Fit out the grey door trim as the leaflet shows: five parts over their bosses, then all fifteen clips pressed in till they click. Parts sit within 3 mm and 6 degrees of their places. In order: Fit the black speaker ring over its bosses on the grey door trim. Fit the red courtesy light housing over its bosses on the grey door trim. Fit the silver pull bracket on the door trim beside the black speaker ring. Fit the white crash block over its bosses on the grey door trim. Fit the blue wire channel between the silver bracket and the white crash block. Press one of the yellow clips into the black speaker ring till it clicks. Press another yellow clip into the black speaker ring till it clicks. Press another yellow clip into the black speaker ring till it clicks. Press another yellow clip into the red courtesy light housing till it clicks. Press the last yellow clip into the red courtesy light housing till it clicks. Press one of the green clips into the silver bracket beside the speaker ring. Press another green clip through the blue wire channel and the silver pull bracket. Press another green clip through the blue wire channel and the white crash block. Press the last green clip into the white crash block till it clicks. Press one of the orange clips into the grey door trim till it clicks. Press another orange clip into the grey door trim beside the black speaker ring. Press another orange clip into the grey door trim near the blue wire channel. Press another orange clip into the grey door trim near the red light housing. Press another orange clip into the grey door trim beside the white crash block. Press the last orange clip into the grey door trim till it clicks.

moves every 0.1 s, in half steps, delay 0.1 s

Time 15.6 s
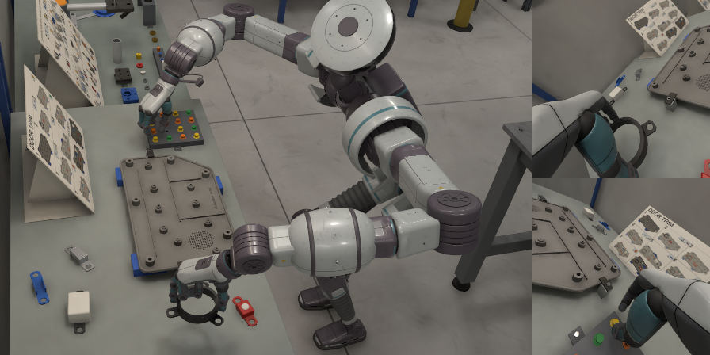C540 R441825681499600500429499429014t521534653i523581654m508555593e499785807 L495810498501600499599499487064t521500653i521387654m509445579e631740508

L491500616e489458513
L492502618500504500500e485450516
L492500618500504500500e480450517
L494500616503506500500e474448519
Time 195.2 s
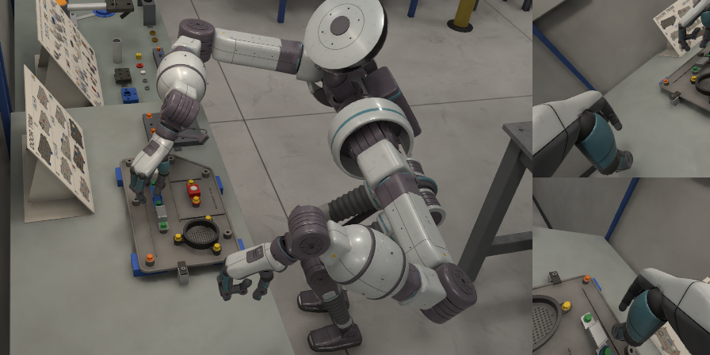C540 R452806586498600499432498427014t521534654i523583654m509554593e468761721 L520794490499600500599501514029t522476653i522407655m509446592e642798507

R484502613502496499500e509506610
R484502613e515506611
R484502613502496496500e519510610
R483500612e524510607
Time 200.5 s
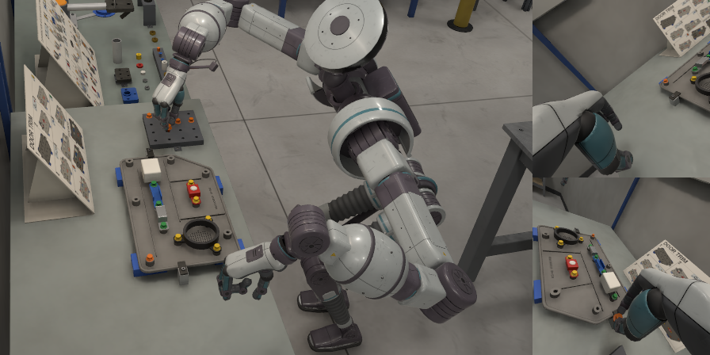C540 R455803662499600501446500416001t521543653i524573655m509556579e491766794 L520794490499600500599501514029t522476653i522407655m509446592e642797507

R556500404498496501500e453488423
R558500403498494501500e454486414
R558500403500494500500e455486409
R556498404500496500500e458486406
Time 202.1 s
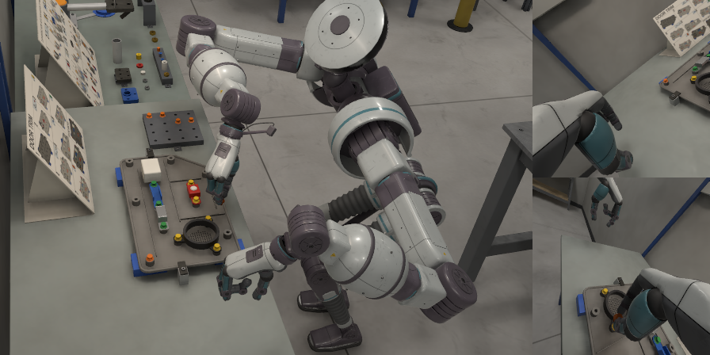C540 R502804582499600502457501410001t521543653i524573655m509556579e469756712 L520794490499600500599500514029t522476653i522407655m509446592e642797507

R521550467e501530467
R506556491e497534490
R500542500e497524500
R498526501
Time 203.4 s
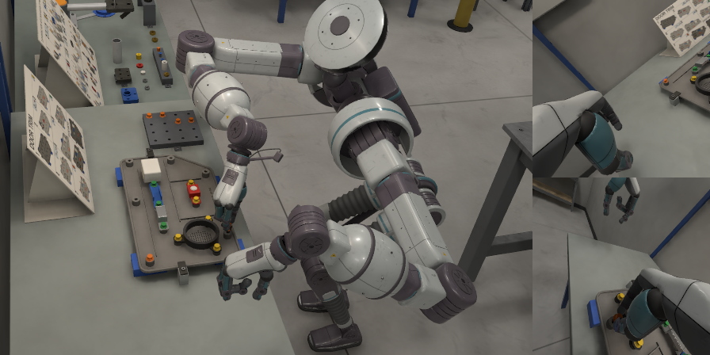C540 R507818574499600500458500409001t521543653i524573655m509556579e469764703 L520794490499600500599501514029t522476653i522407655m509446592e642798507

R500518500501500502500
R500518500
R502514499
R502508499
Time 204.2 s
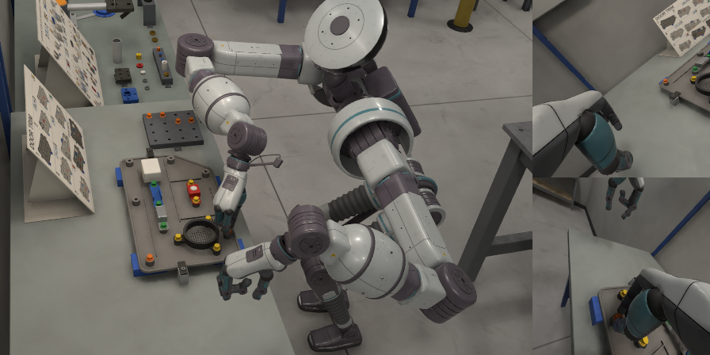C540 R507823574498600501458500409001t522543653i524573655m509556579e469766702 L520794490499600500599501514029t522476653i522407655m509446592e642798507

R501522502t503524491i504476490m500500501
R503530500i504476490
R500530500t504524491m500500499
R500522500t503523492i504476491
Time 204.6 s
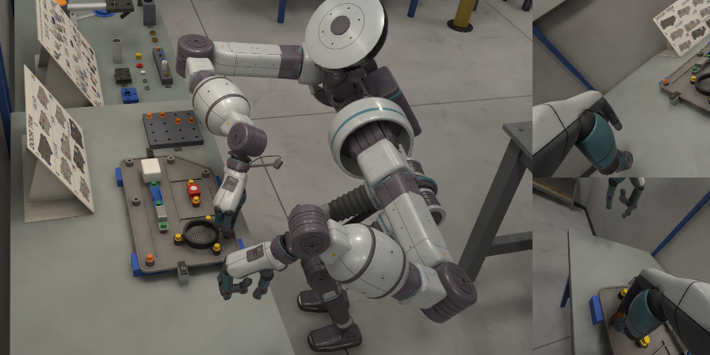C540 R507824574498600500458499409000t520544653i524572655m509556580e469768703 L521793490499600500599501514029t522476653i522407655m509446592e642798507

R500508500e500496500
R500496500e500488503
R500490500e500488503
R501486502e500490503
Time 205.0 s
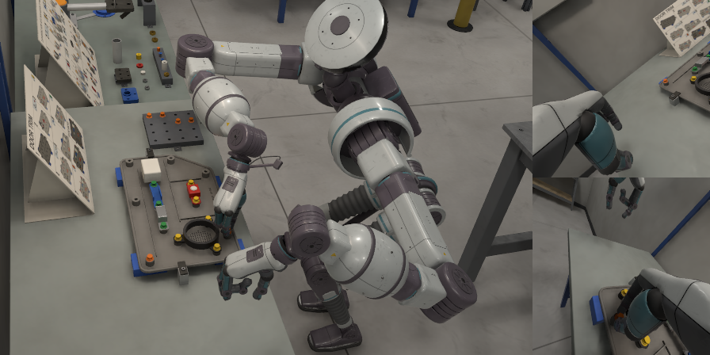C540 R507824574499600501458500409000t520544653i524572655m509555579e469766703 L520794490499600500599501514029t522476653i522407655m509446592e642798507

R501486502
hold
hold
R500490500t501512496i502487496
R500492500t500499500i500499500
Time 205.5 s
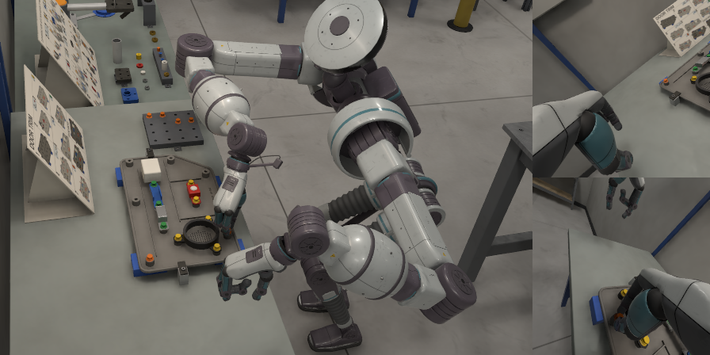C540 R507823574499600501458500409000t520544653i524573655m509555579e469766703 L520794490499600500599501514029t522476653i522407655m509446592e642798507

Ri500501500
R501492502
R501494502t501500500i500501500
R500490500t500499500
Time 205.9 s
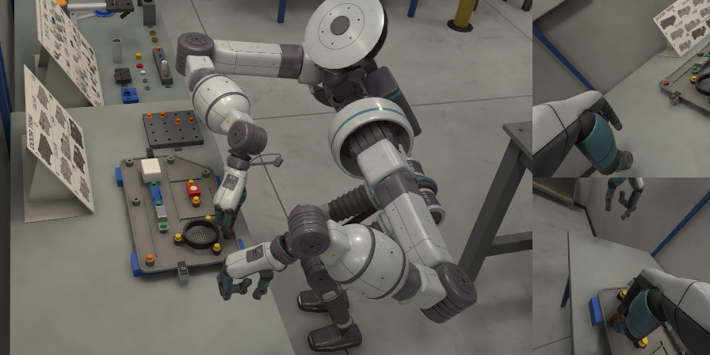C540 R507822574498600501458500409002t520543653i524575656m509555579e469765703 L520794490499600500599501514029t522476653i522407655m509446592e642797507

R500482500t500495500i499505499m500500501
R500470500t500492500i499507499m500501504
R498452504t501493500m500499505
R494438512m500499509e502458516
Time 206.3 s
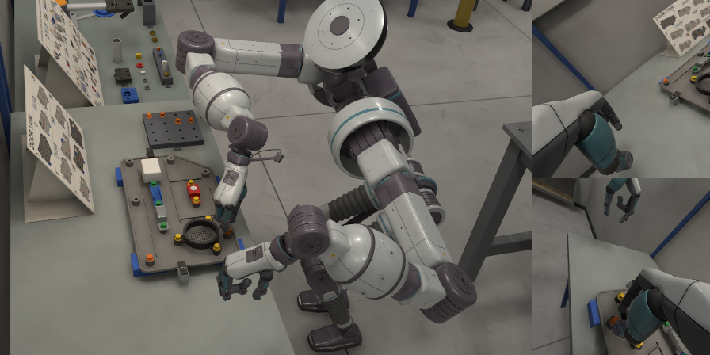C540 R507817574499600501458500409011t520537653i523580655m509556582e470764703 L520794490499600500599501514029t522476653i522407655m509446592e642798507

R483444545500504500500m500500506
R471458579500508500500m499502505
R460478601500508497500m500500503e492492608
R456492609502508499500m500500502e495500618
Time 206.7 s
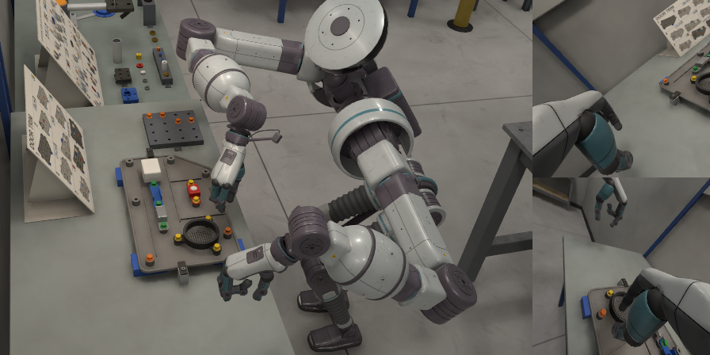C540 R503806585498600500455500411014t521535653i523582655m508556589e469757712 L521794490499600501599501514029t522476653i522407655m509446592e642798507

R456500612502508499500m500500502e502504620
R457502611502508499500m500500502e507510621
R456502609502508499500e514506621
R457502611502508499500m500499501e522506621
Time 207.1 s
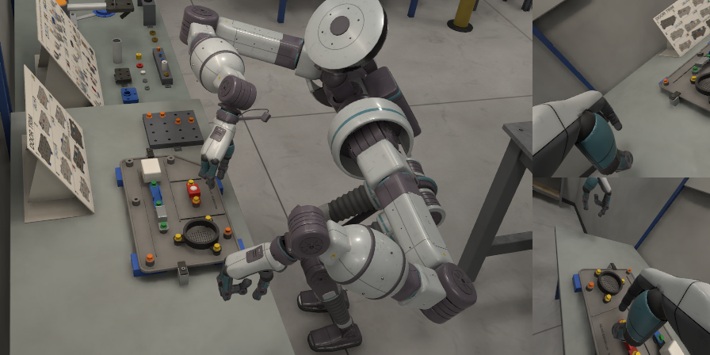C540 R493806610499600500450500413014t521534653i523582655m509555592e470758743 L520794490499600500599501514029t522476653i522407655m509446592e642798507

R457500611502508499500
R457500611501508502500
R456500609501508502500e541512616
R456502609502508499500e549508613
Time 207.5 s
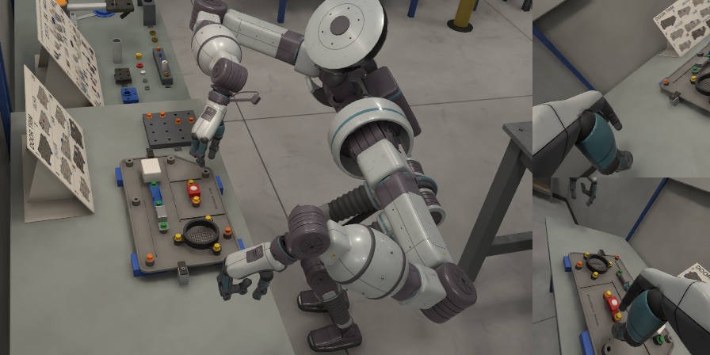C540 R486806630498600500446499416014t521534653i523582655m509554593e475761762 L520794490499600500599501514029t522476653i522407655m509446592e642798507

R458502608502508499500e554512614
R459500610502508499500e561512609
R457500611502508499500e567512607
R457500611502508499500e571514599
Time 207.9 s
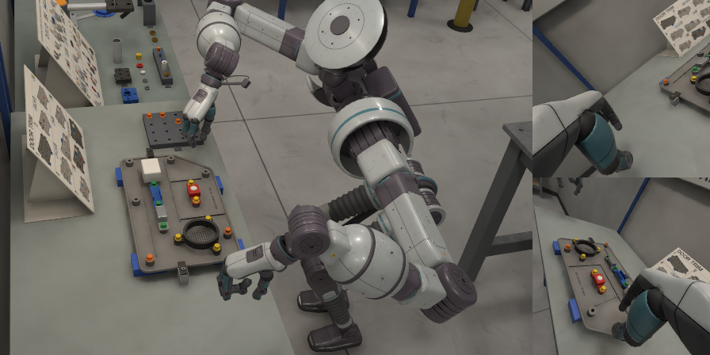C540 R476806656499600500440500420014t521534653i523582655m509554593e489764792 L520794490499600500599501514029t522476653i522407655m509446592e642798507

R459500610502508499500e574514594
R458500608501508502500e578512589
R456502609500508500500e582512584
R456502609502508499500e579514574
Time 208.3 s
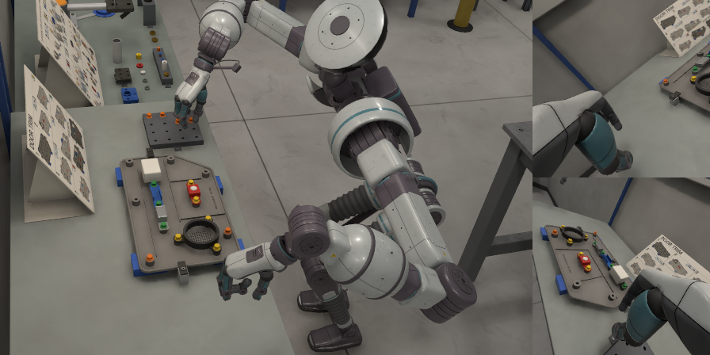C540 R469806675499600500437499423014t521534653i523582655m509554593e501766807 L520794490499600500599501514029t522476653i522407655m509446592e642798507

R457506611502510499500e581516570
R459516607502508499500e577512558
R461532598500508500500
R465546588501508502500
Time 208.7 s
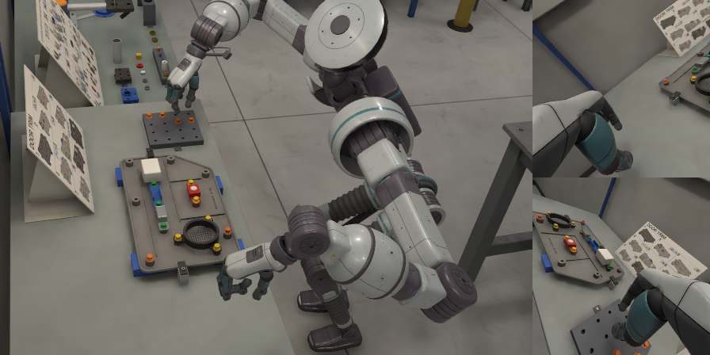C540 R460808698500600500432500426014t521534653i523582655m509554593e518769821 L520794490499600500599501514029t522476653i522407655m509446592e642797507

R475562568501508502500
R483562545
R493556520
R498544507500502500500
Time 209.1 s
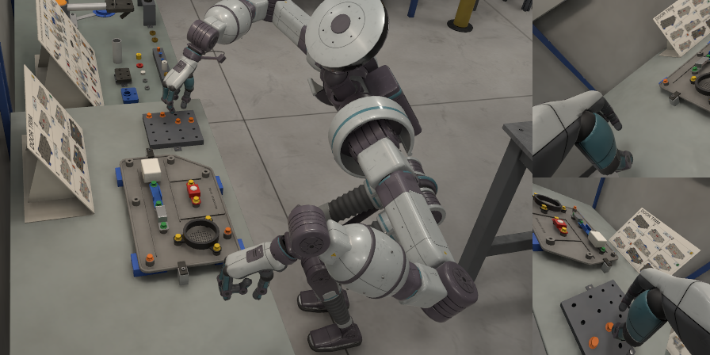C540 R455820710499600500429499429014t521534653i523582655m509554593e529773828 L520794490499600500599501514029t522476653i522407655m509446592e642797507

R500526500
R499512498
hold
hold
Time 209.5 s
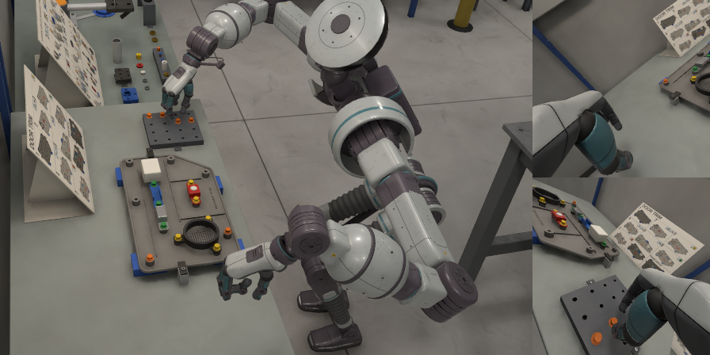C540 R455825711499600500429500430014t521534653i523582655m509554593e530775829 L520794490499600500599501514029t522476653i522407655m509446592e642797507

R500500500
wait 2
R503514500502500499500t500504500i500497500
R503528500t500505500i500495500
R503532500t500505500
R500524500t500505500i501495500
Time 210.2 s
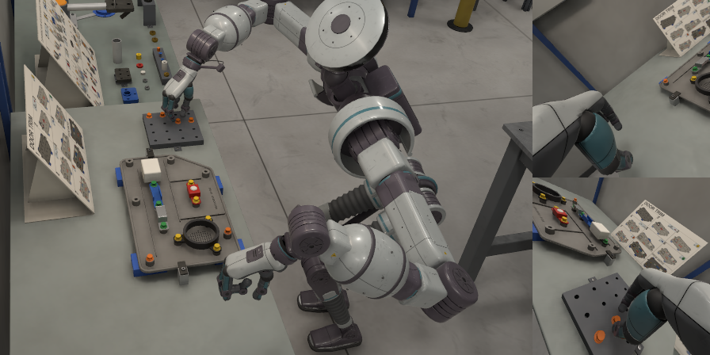C540 R456829711500600501429500430008t521538653i523579655m509554593e530776829 L520794490499600500599501514029t522476653i522407655m509446592e642797507

R500512500t500504500i501495500
Rt500504500i501495500
Rt500505500i501495500
Rt500503499i500497499
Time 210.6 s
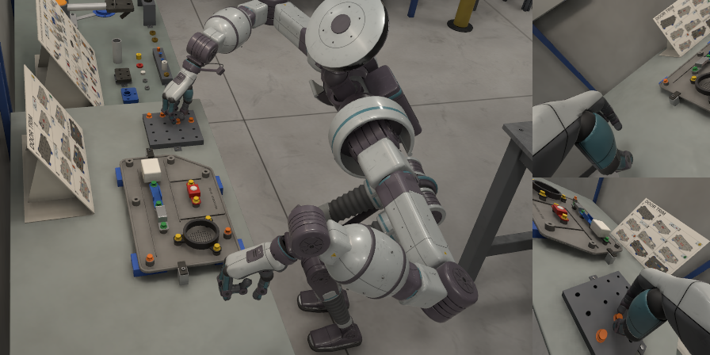C540 R456830711500600501429500430002t521542654i524575655m509554593e530777829 L520794490499600500599501514029t522476653i522407655m509446592e642797507

Rt501506498i501494498m500500497
Rt501507497i501493497m500499496
Rt500508498i501492498m500500496
Rm500500496
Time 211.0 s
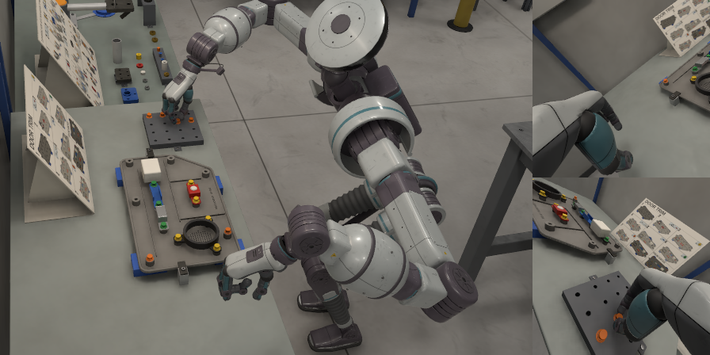C540 R456831711500600500429500430000t522543653i524574655m509554589e530777829 L520794490499600500599501514029t522476653i522407655m509446592e642797507

R501498502t501507498m500500496
R501492502m500500496
R500474500
R499454498m500500496
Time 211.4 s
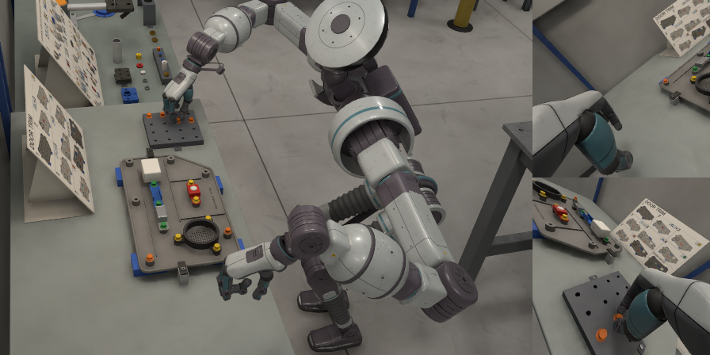C540 R456829711500600501429500430001t521543653i524574655m509554585e530777829 L520794490499600500599501514029t522476653i522407655m509446592e642797507

R497432490
R495418474m500500496
R491416447e445474469
R489426424m500501498e423468450
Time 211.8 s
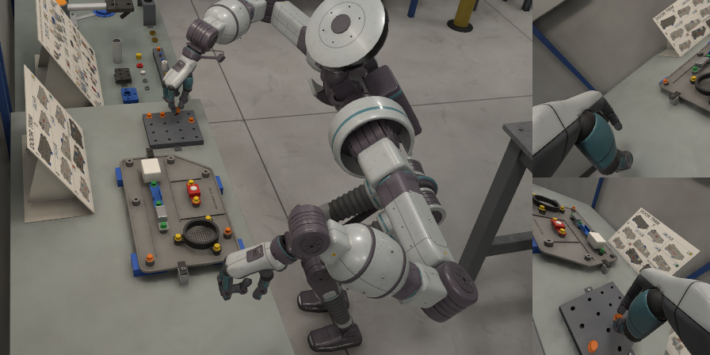C540 R455815707500600500429500430001t521543653i524574655m509554580e528774827 L520794490499600500599501514029t522476653i522407655m509446592e642797507

R485442405
R483460393
R484484387
R485494385e409488410
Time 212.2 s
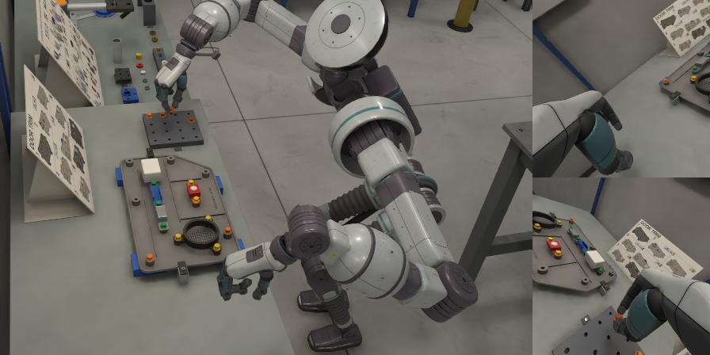C540 R452804687500600501429501430001t521543653i524574655m509555579e510769815 L520794490500600500599500514029t522476653i522407655m509446592e642797507

R482502384e416488410
R482502384e422488404
R483504386e428494402
R483504386e434496400
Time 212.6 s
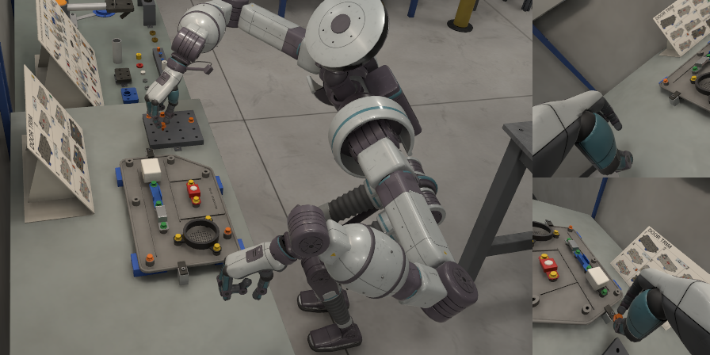C540 R448804664500600501429501430001t521543653i524574655m509555579e492767796 L520794490500600500599500514029t522476653i522407655m509446592e642797507

R485506385e440494398
R484504383
R485504385
R483504386e459496396
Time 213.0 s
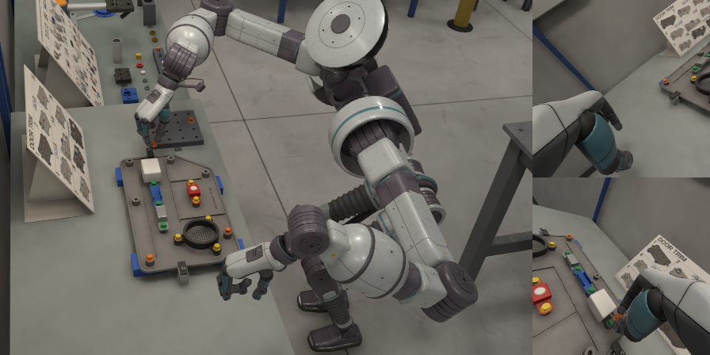C540 R445805640500600502429501430001t521543653i524574655m509555579e479765774 L520794490500600500599500514029t522476653i522407655m509446592e642797507

R483504386e465492394
R482504384
R483508389
R485512395e481504400
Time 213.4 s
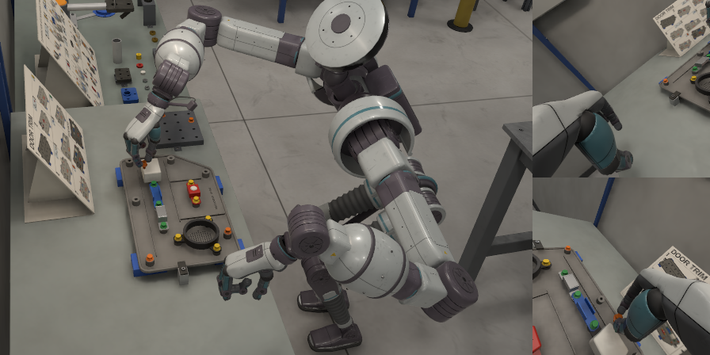C540 R441806616500600502429502430001t521543653i524574655m509555579e471764751 L520794490500600500599500514029t522476653i522407655m509446592e642797507

R487524415e488506419
R489534438
R492542469
R496540491
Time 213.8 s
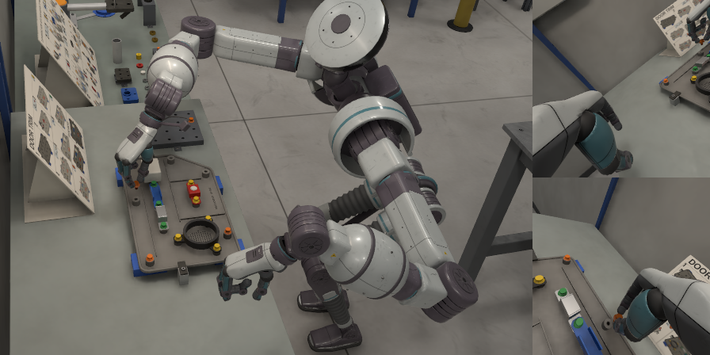C540 R439811600500600502429501430001t521543653i524574655m509555579e468766733 L520794490499600500599501514029t522476653i522407655m509446592e642797507

R498526501
R501514502
hold
hold
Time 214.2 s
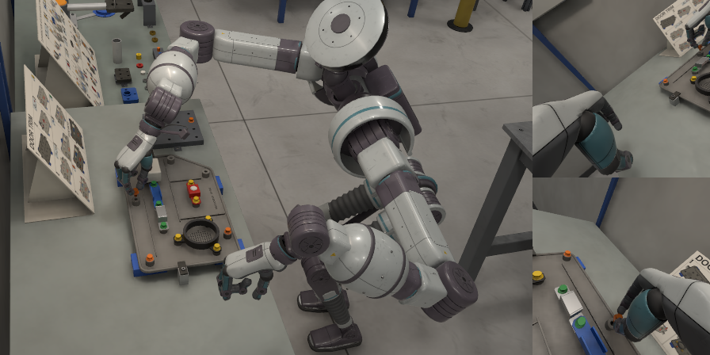C540 R439816600500600501429501430001t521543653i524574655m509555579e468770732 L520794490499600500599501514029t522476653i522407655m509446592e642797507

hold
hold
R500504503498500501500
R499510506
R501514504
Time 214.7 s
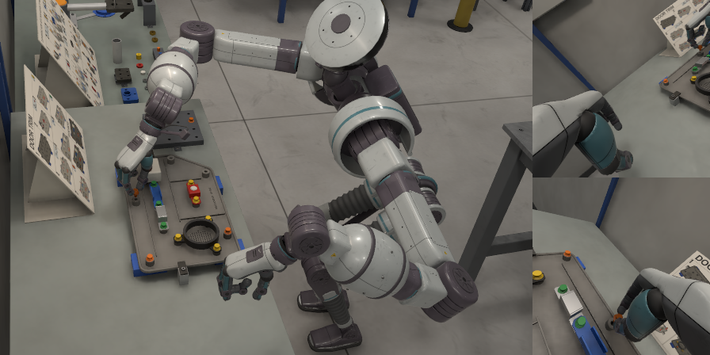C540 R439816600499600500429500430001t521543653i524574655m509555579e468770733 L520794490499600500599501514029t522476653i522407655m509446592e642797507

R500514503
R500516500
R500518500
R500518500
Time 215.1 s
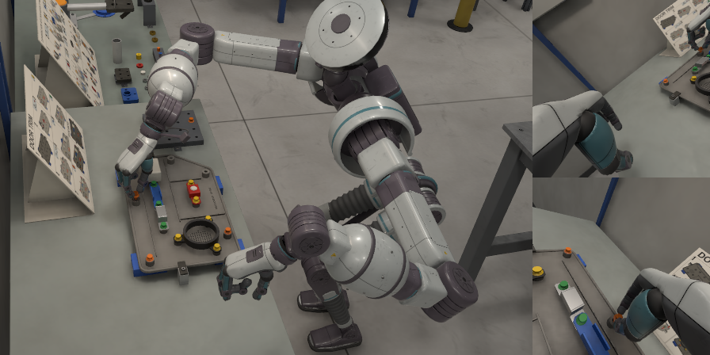C540 R439819600499600500429500430001t521543653i524574655m509555579e468772734 L520794490499600500599501514029t522476653i522407655m509446592e642797507

R500516500
R500510500
hold
hold
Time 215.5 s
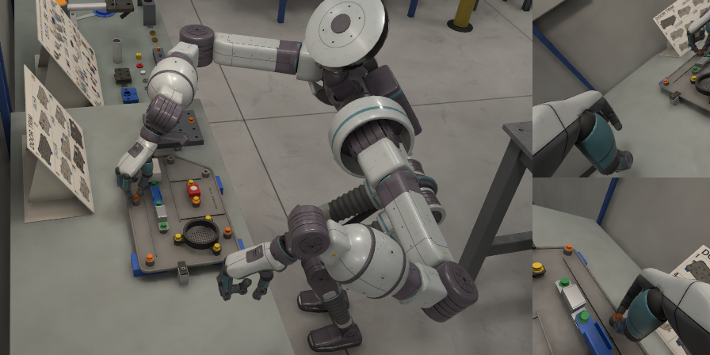C540 R439822600499600500429500430001t521543653i524574655m509555579e468774733 L520794490499600500599501514029t522476653i522407655m509446592e642797507

R498506501t502513497i502487496m500500501e500494503
R498510501t503521493i503480492
R500520500t503523492i504477491
R500530500
